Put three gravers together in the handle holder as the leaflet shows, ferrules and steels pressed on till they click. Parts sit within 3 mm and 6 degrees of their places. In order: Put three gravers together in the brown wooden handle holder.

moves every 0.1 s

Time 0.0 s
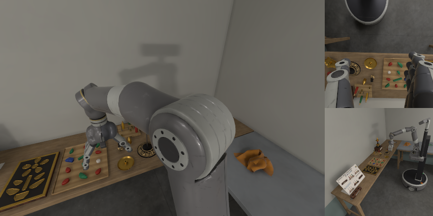C529 R441619352500600500407500463152t500408676i530590678m500590678r470590678e512532286 E479530

hold
R500498500
R500492500e500492500
R500483500e500483500
R500477500e500478500
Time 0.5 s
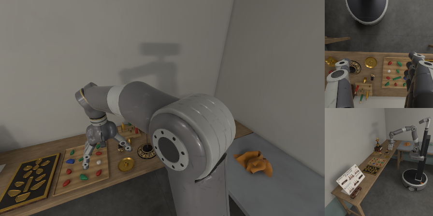C529 R441618352500600500407500463152t500408676i530590678m500590678r470590678e512533286 E479530

R500474500e500478499
R500475500e500479499
R500479500e500480500
R500480500e500480501
R500481500e500480500
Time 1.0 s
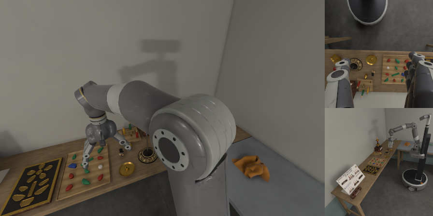C529 R440617352500600500407500463152t500408676i530590678m500590678r470590678e512533286 E479530

R501481500e500480500
R500482499e500480500
R500486500e500480501
R500493500e500487501
hold
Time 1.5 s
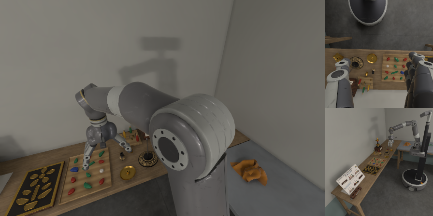C529 R441619352500600500407500463152t500408676i530590678m500590678r470590678e512532286 E479530

hold
hold
hold
hold
B500500502
B500500508
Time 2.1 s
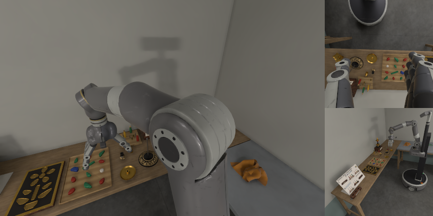C529 R441619352500600500407500463152t500408676i530590678m500590678r470590678e512532286 E479530

B500500515
B500500521
B500500527
B500500533
R499500499 B500500539
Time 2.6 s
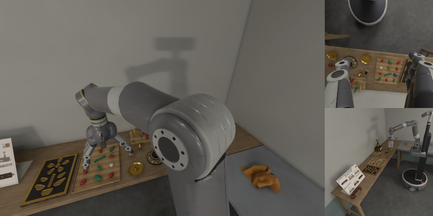C529 R441619352500600500407500463152t500408676i530590678m500590678r470590678e513532286 E479530

B500500544
B500500550
B500500555
B500500560
B500500564
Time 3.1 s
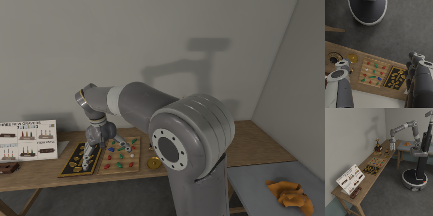C529 R440619352500600500407500463152t500408676i530590678m500590678r470590678e513532286 E479530

B500500568
R500499499 B500500571
B500500574
B500500578
R500500500 B500500580
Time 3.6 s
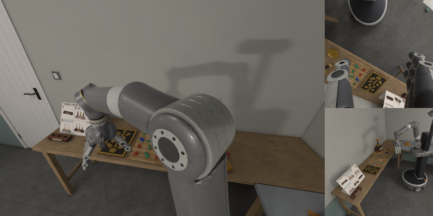C529 R440619351500600500407500463152t500408676i530590678m500590678r470590678e513532286 E479530

B500500581
B500500583
B500500584
B500500584
B500500584
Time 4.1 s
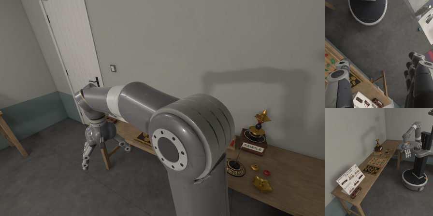C529 R440619352500600500407500463152t500408676i530590678m500590678r470590678e513532287 E479530

B500500584
B500500582
B500500580
B500500578
B500500576
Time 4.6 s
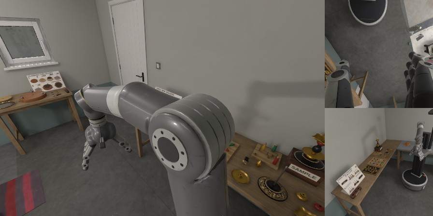C529 R440619352500600500407500463152t500408676i530590678m500590678r470590678e513532287 E479530

B500500573
B500500569
B500500565
B500500560
B500500556
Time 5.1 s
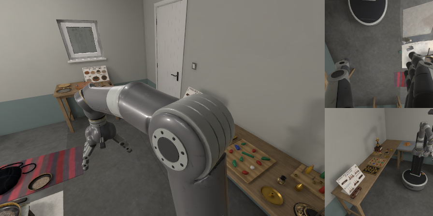C529 R440619352500600500407500463152t500408676i530590678m500590678r470590678e513532286 E479530

B500500552
R501500501 B500500546
B500500540
B500500534
B500500528
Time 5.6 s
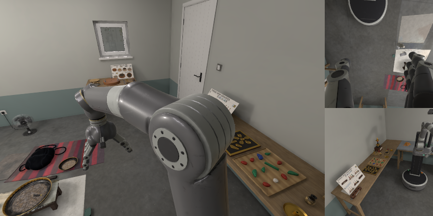C529 R440619352500600500407500463152t500408676i530590678m500590678r470590678e512532286 E479530

B500500522
B500500516
R501500501 B500500510
hold
B503500497
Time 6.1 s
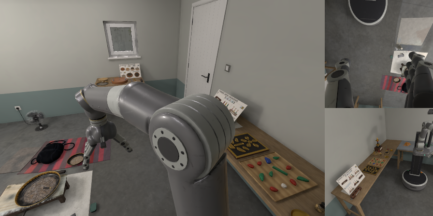C529 R441619352500600500407500463152t500408676i530590678m500590678r470590678e512532286 E479530

B508500490
R500500501 B514500484
B520500478
B525499472
B530499465
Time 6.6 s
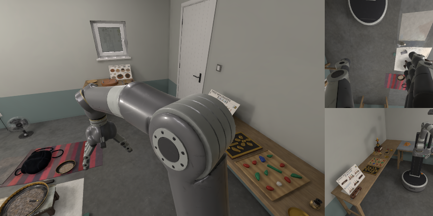C529 R441619352500600500407500463152t500408676i530590678m500590678r470590678e512532284 E479530

R501500502 B536499461
B541498457
B545498451
B549498447
B553497442
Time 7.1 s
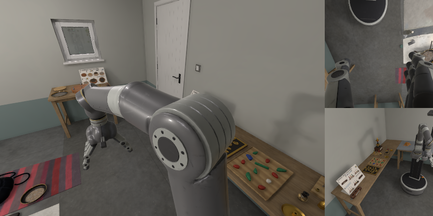C529 R441619352500600500407500463152t500408676i530590678m500590678r470590678e512532286 E479530

B557497437
B560496435
R501500501 B563496431
B566495429
B568495426
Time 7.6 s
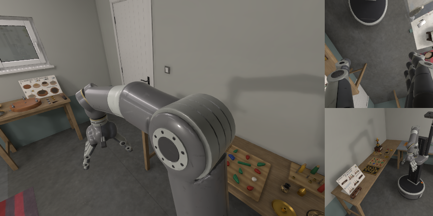C529 R441619352500600500407500463152t500408676i530590678m500590678r470590678e513532282 E479530

B570495425
B571495424
R501500500 B572494421
B573494420
B573494423
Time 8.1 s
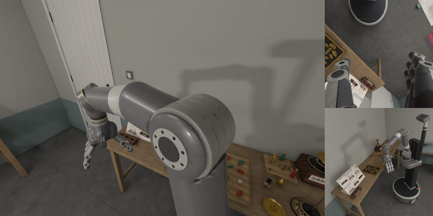C529 R441619352500600500407500463152t500408676i530590678m500590678r470590678e513532282 E479530

B573494422
B571494423
B570495425
B569495427
B567495427
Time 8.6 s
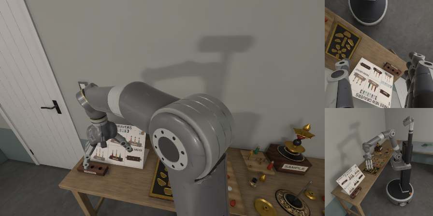C529 R441619352500600500407500463152t500408676i530590678m500590678r470590678e513532282 E479530

B564495430
B562495434
B559496438
B555496442
B550496446
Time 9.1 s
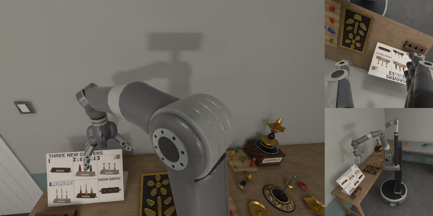C529 R441619352500600500407500463152t500408676i530590678m500590678r470590678e513532283 E479530

B546497451
B542497458
B538498463
R500500499 B533498469
B528499474
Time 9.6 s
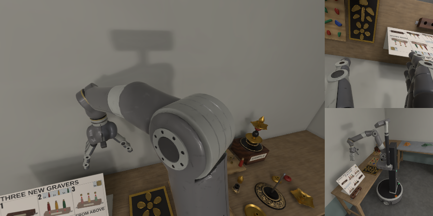C529 R441619352500600500407500463152t500408676i530590678m500590678r470590678e512532284 E479530

B522499481
B517499487
R499499498 B512499491
B506499495
hold
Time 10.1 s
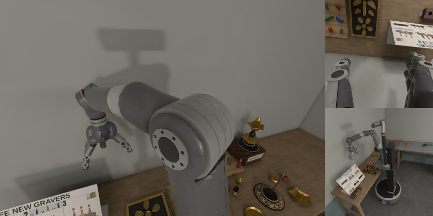C529 R441619352500600500407500463152t500408676i530590678m500590678r470590678e512532286 E479530

hold
hold
hold
hold
hold
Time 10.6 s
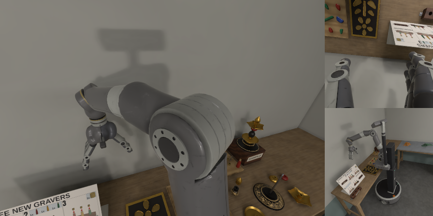C529 R440619352500600500407500463152t500408676i530590678m500590678r470590678e512532286 E479530

hold
hold
hold
B500500500 E501502
E512519
E529547
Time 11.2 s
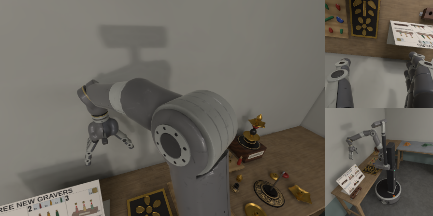C532 R444618354500600500406500466152t500408676i530590678m500590678r470590678e514531286 E480532

E547574
E554586
E548577
E531549
hold
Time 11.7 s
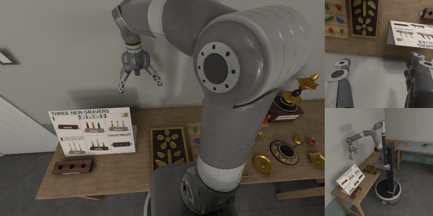C553 R476608369500600500401500489152t500408676i530590678m500590678r470590678e528522286 E494553

hold
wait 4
Ri500501500r500501500
Ri500507497r500507497
Ri500517491r500517491
Ri500524487r500524487
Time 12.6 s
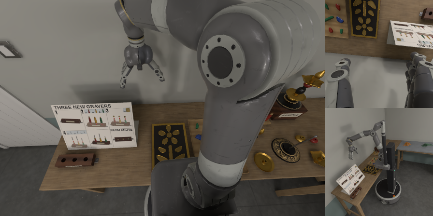C554 R477608369500600500401500490152t500408676i530596676m500590678r470596676e529521286 E494554

Ri500522487r500522487
Ri500518488r500518488
hold
Ri500507494r500507494
hold
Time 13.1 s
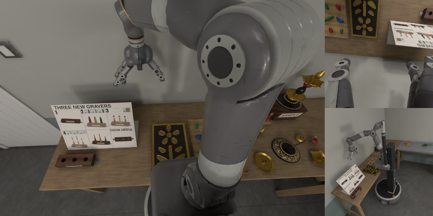C554 R477608369500600500401500490152t500407676i530622659m500590678r470622659e529521286 E494554

R503501500t500505500m500495500
R513503501t500512500i500501499m500488500r500501499
R525506503500501500500
R539509505500502501500t500510499m500489499
R548511506500502501500t500508499m500489499
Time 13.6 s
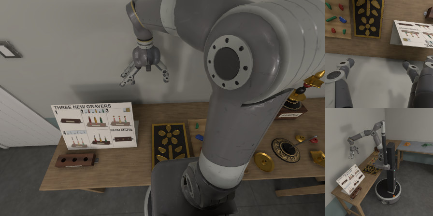C554 R488611370499600500400499491135t500419676i530623658m500577678r470623658e531521284 E494554

R552512506500502500500t500507500m500489500
R552512506500502500500t500507500m500488500
R551513506500502500500t500507500m500487500
R552513506500503500500t500507500m500488500
R552512506500503500500t500508500m500488500
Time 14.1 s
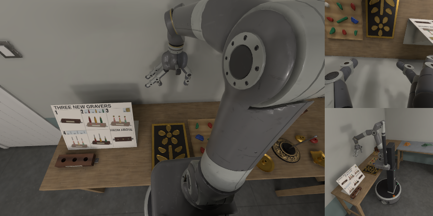C554 R516618374498600500400498495106t500429676i530623658m500559678r470623658e535520281 E494554

R552512506500502500500t500508499m500488500
R552512506500503500500t500509499m500488500
R553513506500503500500t500509500m500488500
R552513506500503500500t500510500m500488500
R552512506500503500500t500510500m500488500
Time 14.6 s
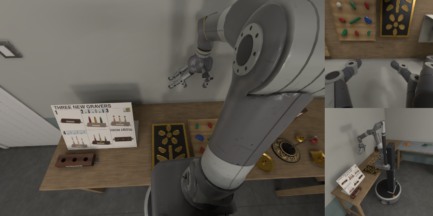C554 R545625377497600500400497500078t500440676i530623658m500542678r470623658e540521285 E494554

R552512506500503500500t500510500m500488500
R552513506500503500500t500511500m500488500
R552513507501503500500t500512500m500490500
R552513506501503500500t500512500m500495500
R552512506t500512500m500497500
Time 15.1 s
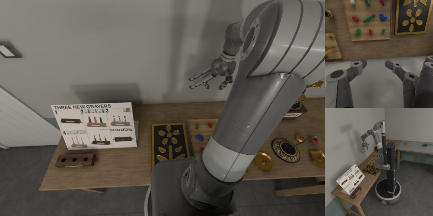C554 R574632381496600500400496506048t500456676i530623658m500527678r470623658e547524295 E494554

R552512506500502500500t500512500
R552513506500503500500t500512500
R552513506501503500500t500501500m500498500
R552512506501503500500t500508498i500499500m500485496r500499500
R552512505501503500500t500504500i500502498m500499500r500502498
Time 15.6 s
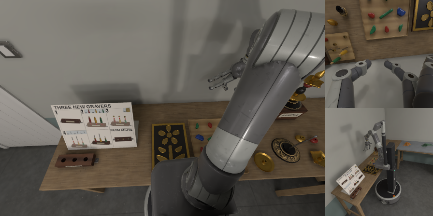C554 R603639385494600500401495510033t500467676i530623659m500523678r470623659e559531307 E494554

R552513506501502500500i500502498r500502498
R552513506500502500500t500503501m500507502
R552513506500502500500i500505496m500504501r500505496
R551513506501502499500
R551515506501502499500t500501500i500503497r500503497
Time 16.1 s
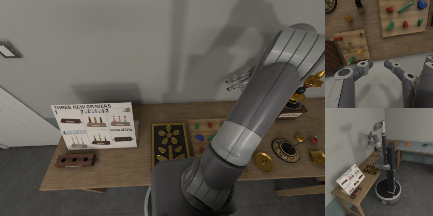C554 R631646388494600500401494514029t500472676i530624658m500524678r470624658e575544317 E494554

R549518506
R545525505501501500500
R537529504
R522526503
R508519502
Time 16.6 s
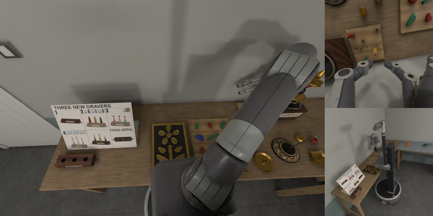C554 R653659390493600500402493516029t500472676i530625657m500524678r470625657e590562324 E494554

R501509501
R500503500
hold
hold
hold
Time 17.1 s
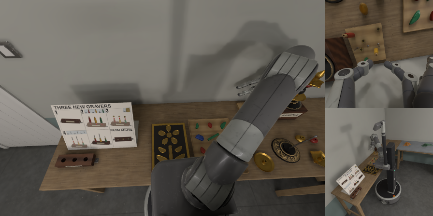C554 R654662391494600501401493516029t500472676i530625657m500524678r470625657e591562324 E494554

hold
hold
R501507500
R503514500
R503521500
R502523500
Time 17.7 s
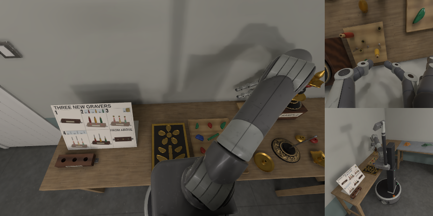C554 R655669391493600501401493516029t500472676i530625657m500524678r470625657e592565325 E494554

R501519499
R501512499
R500505500
R499503500
hold
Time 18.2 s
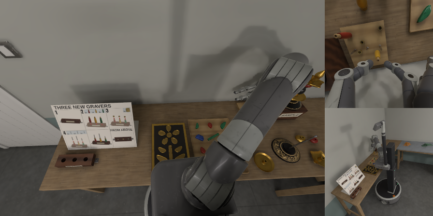C554 R655674391494600501401493516029t500472676i530625657m500524678r470625657e593567326 E494554

hold
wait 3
R501506500
R501514500
R500520500
R500521500
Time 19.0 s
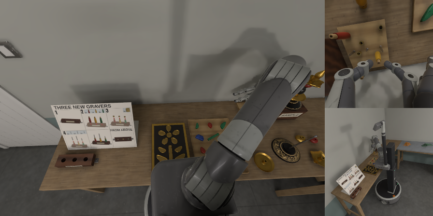C554 R655679391493600501401493516029t500472676i530625657m500525678r470625657e594570327 E494554

R500517499
R500512500
R500506500500500499500
hold
hold
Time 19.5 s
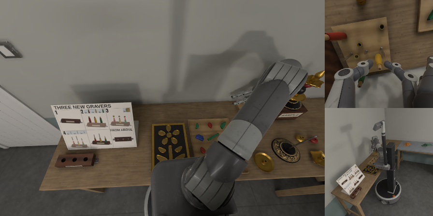C554 R655685390494600501401494516029t500472676i530625657m500525678r470625657e595573328 E494554

hold
Rt500505500m500495500
hold
Rt500505500m500495500
Rt500505500m500495500
Rt500505500m500495500
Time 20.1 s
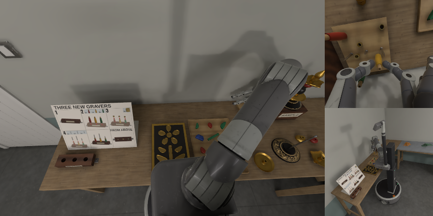C554 R655685390494600501401494516018t500478676i530625657m500519678r470625657e595572328 E494554

Rt500505500m500495500
Rt500501500m500499500
Rt500503499i500498502m500495498r500498502
Rt500505498i500493506m500490496r500493506
Rt500508497m500487495
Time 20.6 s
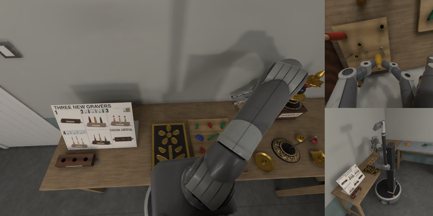C554 R655685390494600501401494516014t500480676i530624657m500517678r470624657e595572328 E494554

R500493500i500492506m500488495r500492506e496498502
R499481500t500508497i500492506m500488496r500492506
R497465500i500492506r500492506
R496449498i500492505r500492505
R489439496t500508497i500492505r500492505
